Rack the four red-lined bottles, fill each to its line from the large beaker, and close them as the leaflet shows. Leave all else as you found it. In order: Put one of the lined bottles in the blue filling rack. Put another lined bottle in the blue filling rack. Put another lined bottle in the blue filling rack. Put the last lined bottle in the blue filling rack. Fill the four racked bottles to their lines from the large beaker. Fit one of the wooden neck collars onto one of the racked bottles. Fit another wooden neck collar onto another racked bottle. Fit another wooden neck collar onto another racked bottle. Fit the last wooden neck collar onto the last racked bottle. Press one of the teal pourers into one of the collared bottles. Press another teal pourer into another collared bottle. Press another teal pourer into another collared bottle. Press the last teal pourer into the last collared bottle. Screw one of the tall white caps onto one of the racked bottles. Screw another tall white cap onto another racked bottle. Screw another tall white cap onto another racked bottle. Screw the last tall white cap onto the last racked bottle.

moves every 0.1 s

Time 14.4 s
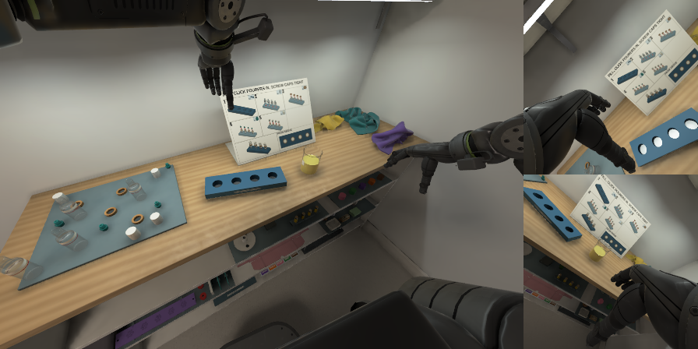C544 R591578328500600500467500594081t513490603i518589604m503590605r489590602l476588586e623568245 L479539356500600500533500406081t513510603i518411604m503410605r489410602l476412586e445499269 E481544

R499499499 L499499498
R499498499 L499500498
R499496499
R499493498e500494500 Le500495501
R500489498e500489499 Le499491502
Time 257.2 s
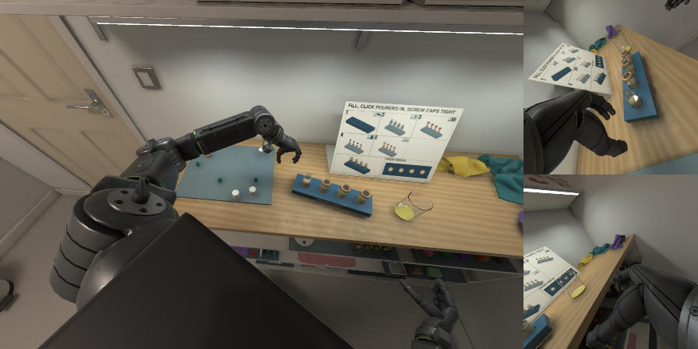C553 R608638263502534594600500498081t513490603i518589604m504590605r489590602l476588586e555610155 L524622361500600500401500488044t512489605i520433605m505432605r492467556l482467550e434585329 E536552

hold
hold
hold
L498500500
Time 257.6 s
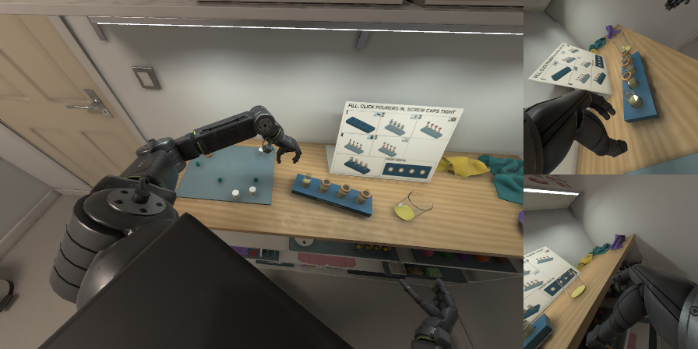C553 R608638263502534594600500498081t513490603i518589604m504590605r489590602l476588586e555610155 L524622361500600500401500488044t512489605i520433605m505432605r492467556l482467550e434585329 E536552

L494501507500497499500
L484504520499492498500e493503495
L470508537499486496500e488508490
L450514553499479496500e483514483
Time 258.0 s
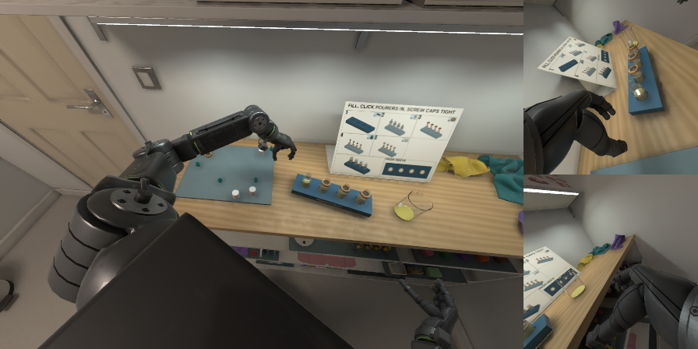C553 R608638263502534594600500498081t513490603i518589604m504590605r489590602l476588586e555610155 L519623368502600499402502479044t512489605i520433605m505432605r492467556l482467550e432586328 E536552

L427521565499473496500e477516478
L403528570499468497500e472517473
L380533568499464499500e469515470
L362535559500462501500e467513467
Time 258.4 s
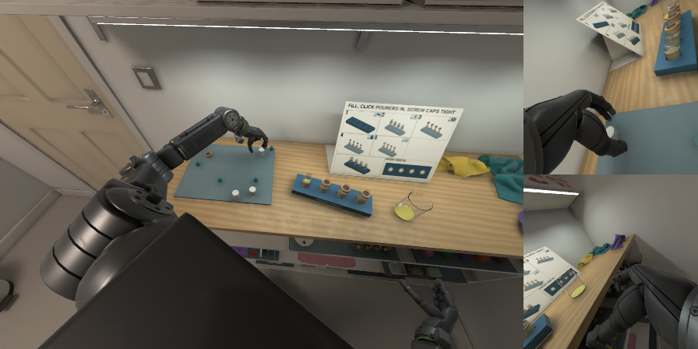C553 R608638263502534594600500498081t513490603i518589604m504590605r489590602l476588586e555610155 L491631388506600499414505449044t512489605i520433605m505432605r492467556l482467550e425591320 E536552

L353534546500463503500e467509467
L355530530500466505500e469505469
L370524517500471505500e473501474
L396517507500477505500e478499479
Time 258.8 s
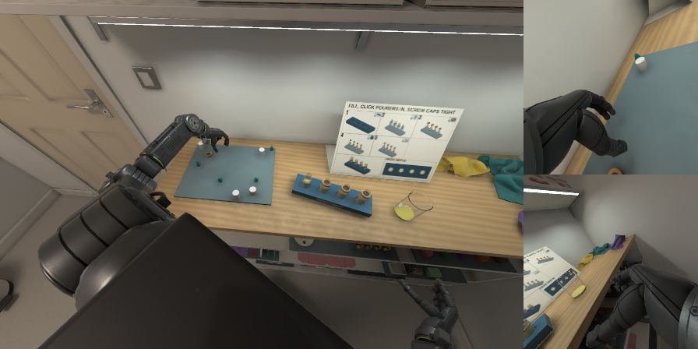C553 R608638263502534594600500498081t513490603i518589604m504590605r489590602l476588586e556610155 L454640398504600499434502425044t512489605i520433605m505432605r492467556l482467550e416593311 E536552

L429510501501485505500e485499486
L460504499501491504500
hold
L494500499
